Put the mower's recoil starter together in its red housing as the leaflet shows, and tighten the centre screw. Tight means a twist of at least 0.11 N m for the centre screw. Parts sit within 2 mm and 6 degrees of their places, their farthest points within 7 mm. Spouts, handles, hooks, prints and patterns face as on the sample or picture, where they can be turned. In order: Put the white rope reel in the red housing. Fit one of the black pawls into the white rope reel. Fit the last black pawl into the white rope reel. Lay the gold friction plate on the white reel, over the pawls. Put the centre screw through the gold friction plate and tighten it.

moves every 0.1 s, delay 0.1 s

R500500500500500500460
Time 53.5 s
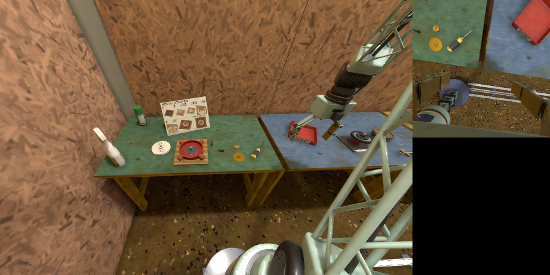C543 R639630385500600500600500505176e596460315

R496501501500500500460
R489502502500500500460
R476504505500500500460
R464507507500500500460
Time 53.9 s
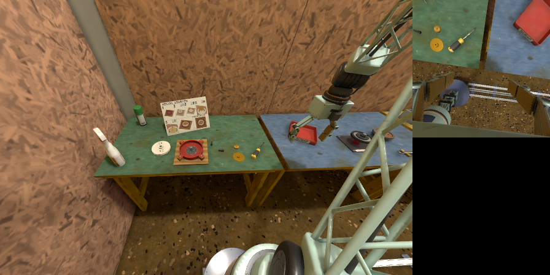C543 R634631386500600500600500505146e593460316

R452509509500499500460
R443510511500499500460
R438510512500499501460
R437511512500499501460
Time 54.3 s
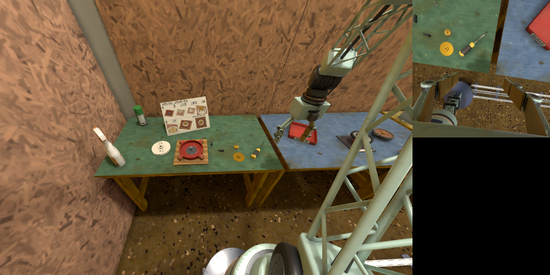C543 R611635390502600500600499506133e583460321

R438512512501500502460
R437512512501500502460
R437511513500499502460
R437511513500499502466
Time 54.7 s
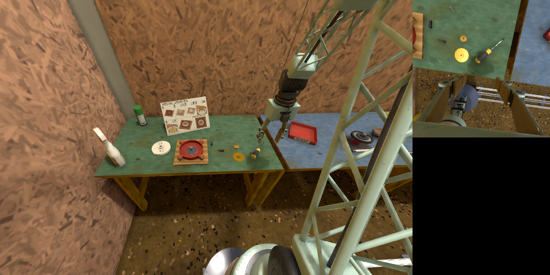C543 R585640396502600500600498507077e569461327

R437511513
R437511512501499503500
R437511512
R437512512
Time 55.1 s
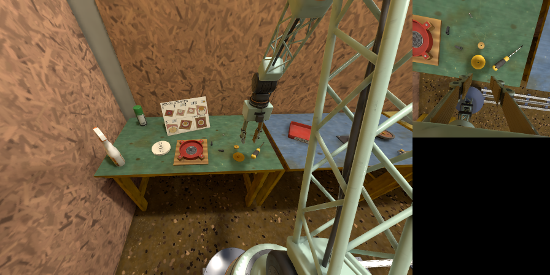C543 R559645401502600500600498507058e555464333

R437512513
R437511513
R437512513500499503500
R437512513
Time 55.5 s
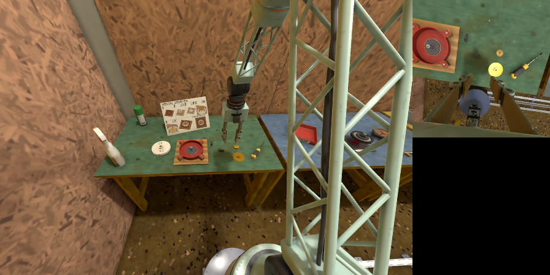C543 R532649406502600499600498508058e540468339

R437512513
R436511513501499502500
R436511513
R436512513
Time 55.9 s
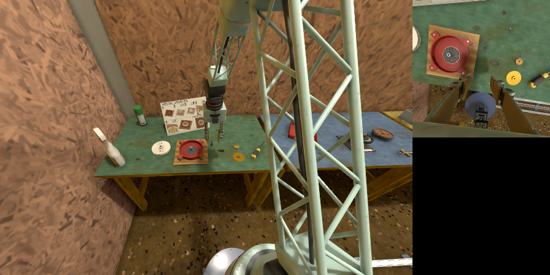C543 R506654411503600499600498509058e524475344

R437512513
R437511513501499503500
R437511513
R437511513
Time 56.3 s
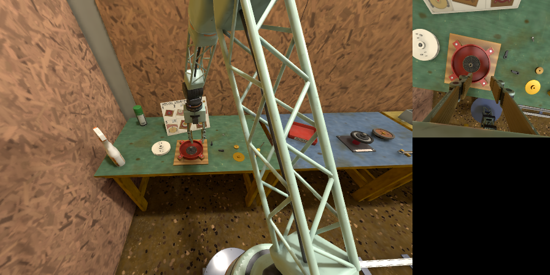C543 R480659416502600499599498510058e508483348

R437512514
R437512514501499502500
R436512514
R436512513
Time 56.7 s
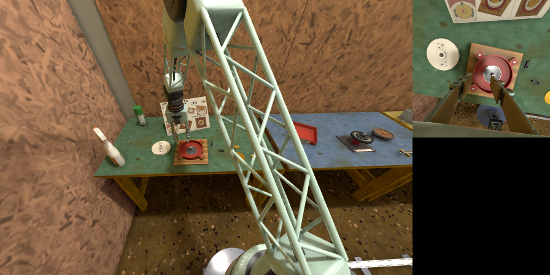C543 R453664421502600499599498511058e492494352

R437512513
R437512513501499503500
R441513513
R448516512
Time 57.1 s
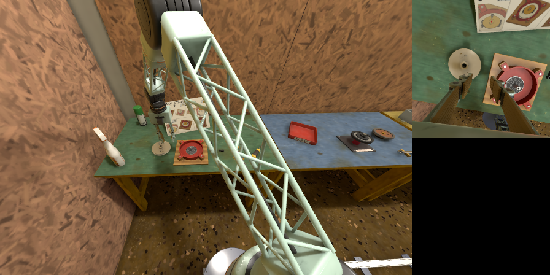C543 R427669426502600499599498511058e477507354

R460518509
R472520507
R486517504
R495513503
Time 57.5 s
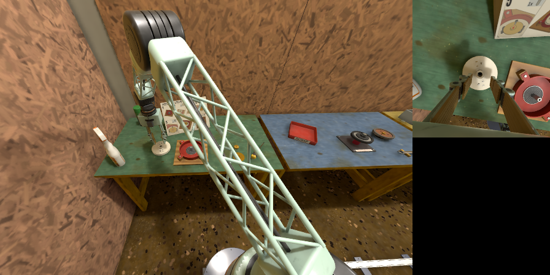C543 R415677429502600499599499511058e469517357

R500507501
R500503501
hold
hold
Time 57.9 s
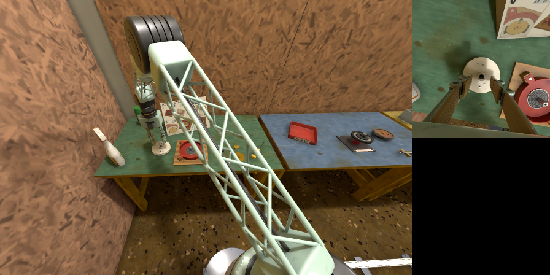C543 R414679429500600500599500511058e468518357

hold
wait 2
R500502500500500500487
R501505501
R501508501
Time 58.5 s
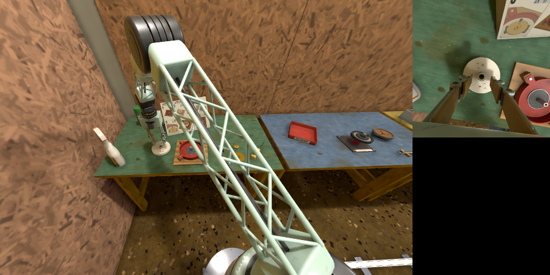C543 R414679429500600500599500511053e468518358

R500511501
R500512501
R500512501
R501510500
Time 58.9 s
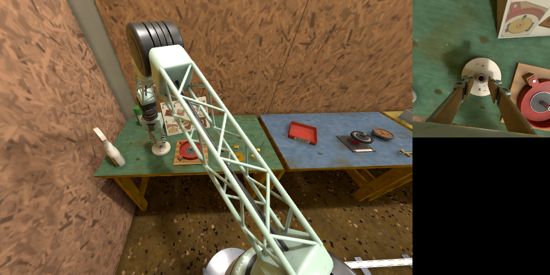C543 R415684430500600500599500511045e468521359

R500509500
R500506500
R500503500
hold
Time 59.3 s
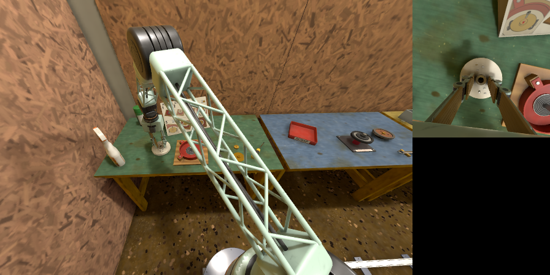C543 R415687430500600500599500511045e467523360

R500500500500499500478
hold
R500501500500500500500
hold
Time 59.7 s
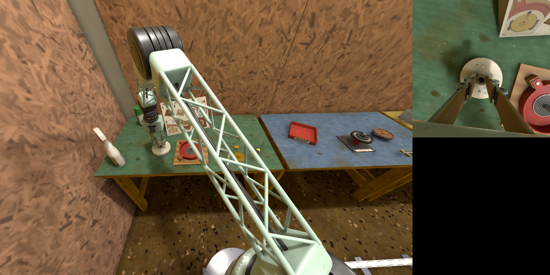C543 R415687430500600500599500512033e467523360

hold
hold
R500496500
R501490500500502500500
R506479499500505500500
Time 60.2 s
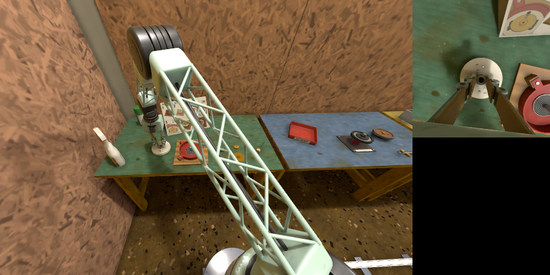C543 R415685430500600500599500511033e468522359

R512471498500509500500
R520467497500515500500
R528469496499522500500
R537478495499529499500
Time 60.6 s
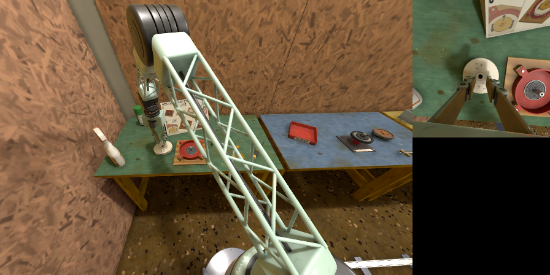C543 R422673428499600501599501490023e475510356

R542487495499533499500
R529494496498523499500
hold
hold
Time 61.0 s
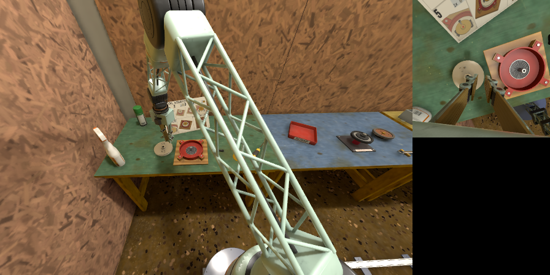C543 R434669427499600500591501459023e482503355

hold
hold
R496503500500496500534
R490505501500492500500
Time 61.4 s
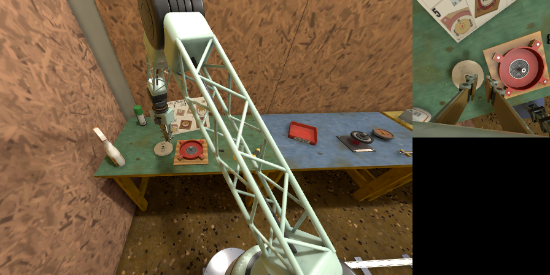C543 R433669427500600500592500461024e481504355

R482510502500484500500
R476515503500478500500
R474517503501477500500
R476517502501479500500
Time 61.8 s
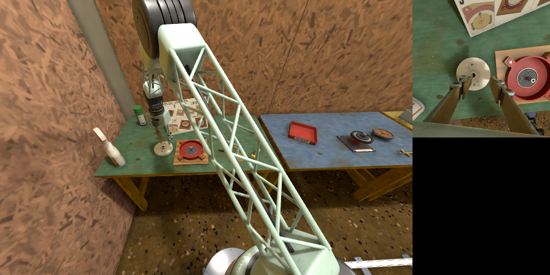C543 R425675428500600499599500487057e475511357

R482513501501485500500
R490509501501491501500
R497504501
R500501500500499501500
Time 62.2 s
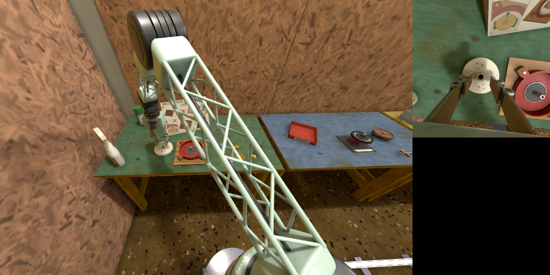C543 R419679428500600500600500503057e471515358

R500500500
hold
hold
hold
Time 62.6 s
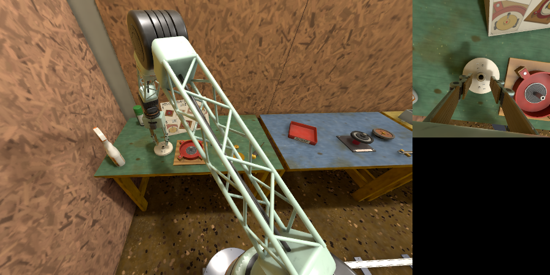C543 R419679428500600500600500503057e471515358

R500502500500501500488
R500504500
R500509500500501500500
R500511500500502500500
R499513500
